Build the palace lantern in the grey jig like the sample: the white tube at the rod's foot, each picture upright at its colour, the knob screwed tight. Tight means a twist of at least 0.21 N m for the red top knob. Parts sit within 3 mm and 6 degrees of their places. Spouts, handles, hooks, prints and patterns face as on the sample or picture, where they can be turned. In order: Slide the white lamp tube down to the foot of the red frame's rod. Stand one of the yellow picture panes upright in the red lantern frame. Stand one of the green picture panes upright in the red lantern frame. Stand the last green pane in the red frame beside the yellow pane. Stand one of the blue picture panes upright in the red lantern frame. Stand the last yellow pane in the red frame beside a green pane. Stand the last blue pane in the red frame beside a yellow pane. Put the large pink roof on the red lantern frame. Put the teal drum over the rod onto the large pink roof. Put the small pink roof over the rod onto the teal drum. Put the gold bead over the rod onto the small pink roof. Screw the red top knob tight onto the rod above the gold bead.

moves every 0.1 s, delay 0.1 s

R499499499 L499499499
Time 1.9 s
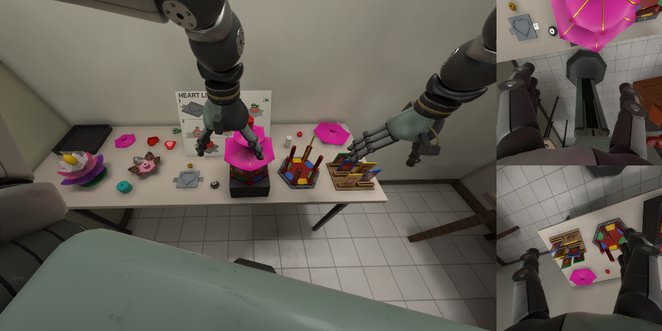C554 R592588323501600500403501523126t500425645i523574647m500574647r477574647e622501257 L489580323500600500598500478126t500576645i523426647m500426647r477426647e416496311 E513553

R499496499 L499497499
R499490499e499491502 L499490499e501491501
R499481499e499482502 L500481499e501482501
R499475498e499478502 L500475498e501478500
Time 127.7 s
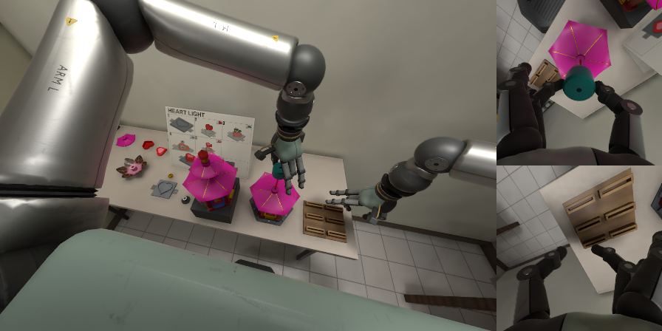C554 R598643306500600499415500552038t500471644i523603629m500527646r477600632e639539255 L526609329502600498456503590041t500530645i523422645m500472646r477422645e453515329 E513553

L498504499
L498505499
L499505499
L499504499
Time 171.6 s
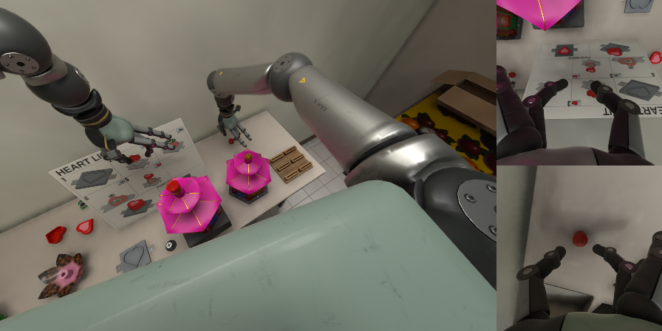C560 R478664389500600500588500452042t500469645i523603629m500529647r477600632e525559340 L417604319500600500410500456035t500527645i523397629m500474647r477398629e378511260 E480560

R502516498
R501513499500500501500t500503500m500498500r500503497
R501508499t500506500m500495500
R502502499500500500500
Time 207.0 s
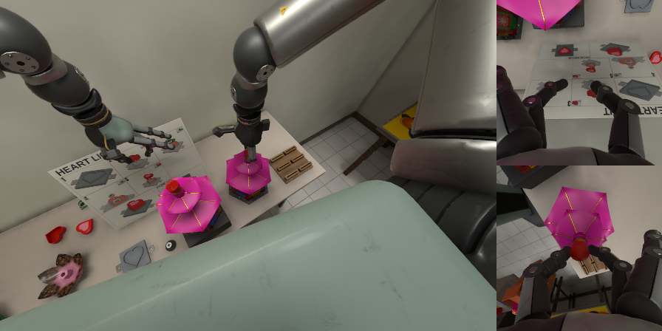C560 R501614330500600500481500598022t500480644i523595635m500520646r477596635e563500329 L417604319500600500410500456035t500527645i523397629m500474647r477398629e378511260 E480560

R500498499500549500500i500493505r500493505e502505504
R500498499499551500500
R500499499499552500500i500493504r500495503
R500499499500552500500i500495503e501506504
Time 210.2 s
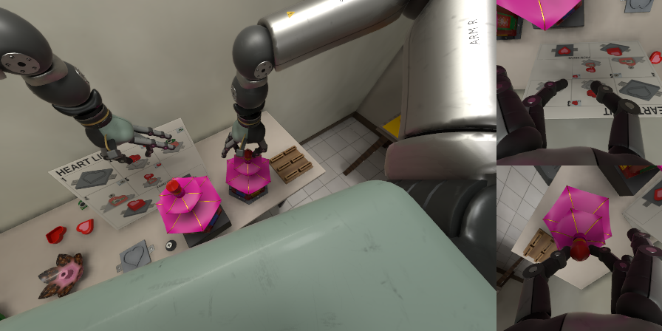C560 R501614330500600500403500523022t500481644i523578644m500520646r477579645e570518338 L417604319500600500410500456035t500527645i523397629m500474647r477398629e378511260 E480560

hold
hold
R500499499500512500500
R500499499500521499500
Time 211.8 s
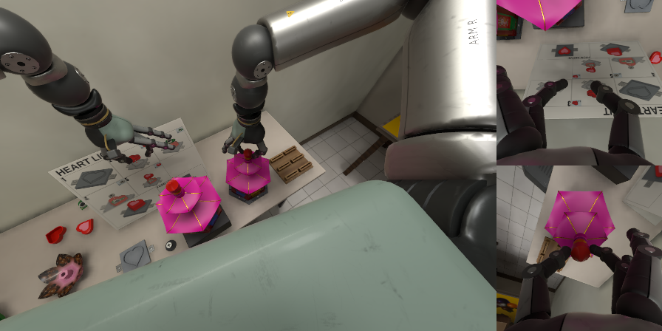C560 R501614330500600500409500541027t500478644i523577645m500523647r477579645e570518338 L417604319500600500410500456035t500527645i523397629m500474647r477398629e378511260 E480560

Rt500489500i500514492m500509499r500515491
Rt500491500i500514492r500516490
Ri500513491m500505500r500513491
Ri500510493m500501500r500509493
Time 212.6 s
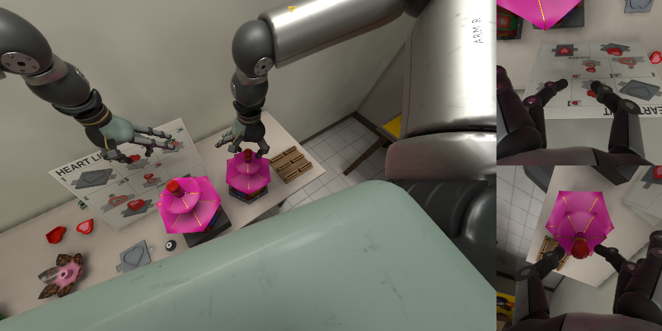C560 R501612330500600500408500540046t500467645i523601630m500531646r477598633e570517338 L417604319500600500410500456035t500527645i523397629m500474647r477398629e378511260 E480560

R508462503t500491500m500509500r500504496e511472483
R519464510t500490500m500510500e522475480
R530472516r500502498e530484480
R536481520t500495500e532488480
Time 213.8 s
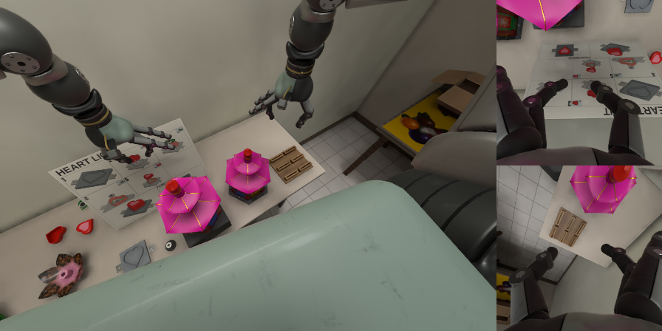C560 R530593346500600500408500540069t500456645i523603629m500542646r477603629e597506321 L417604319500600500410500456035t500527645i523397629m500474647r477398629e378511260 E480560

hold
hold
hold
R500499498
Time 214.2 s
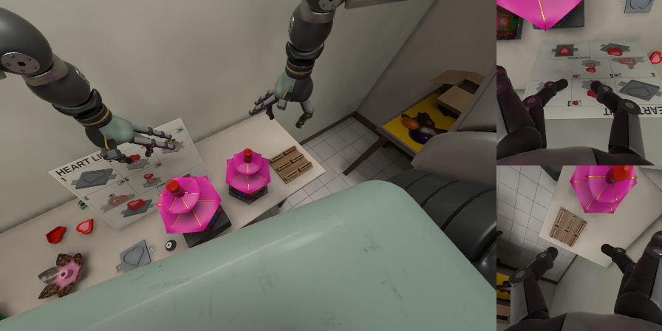C560 R530593346500600500408500540069t500456645i523603629m500542646r477603629e597506321 L417604319500600500410500456035t500527645i523397629m500474647r477398629e378511260 E480560

hold
hold
hold
hold
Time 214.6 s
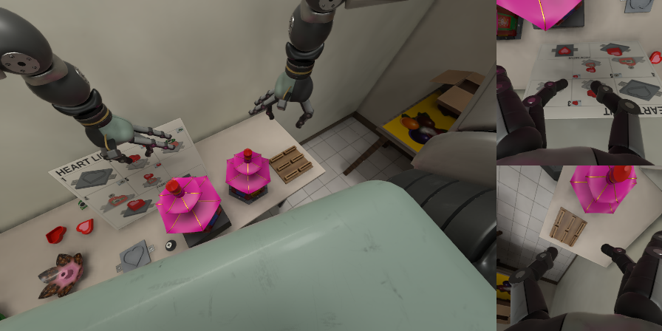C560 R529593346500600500408500540069t500456645i523603629m500542646r477603629e597506321 L417604319500600500410500456035t500527645i523397629m500474647r477398629e378511260 E480560

hold
hold
hold
hold
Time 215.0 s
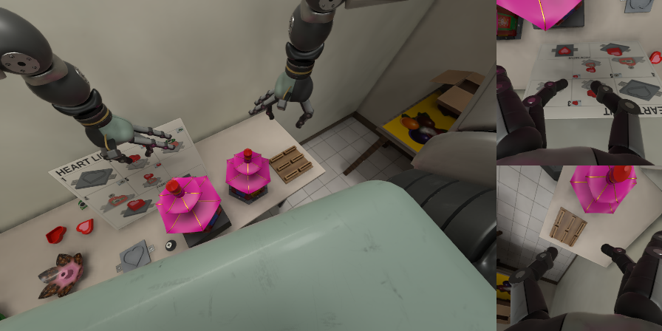C560 R529593346500600500408500540069t500456645i523603629m500542646r477603629e597506321 L417604319500600500410500456035t500527645i523397629m500474647r477398629e378511260 E480560

done
